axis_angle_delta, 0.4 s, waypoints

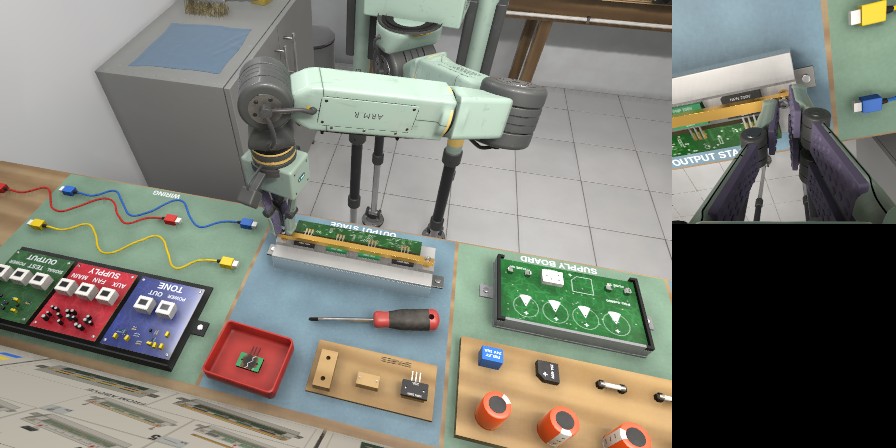R 689 -76 77, 0 0 -100, -9 -100 0, 8. Camera 1102 182 622, -61 -24 -75, -36 93 -1

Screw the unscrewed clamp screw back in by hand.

position: 0.3 0.5 0.0; rotation: 0.00 0.00 -1.00 57.2; gripper: 0.0
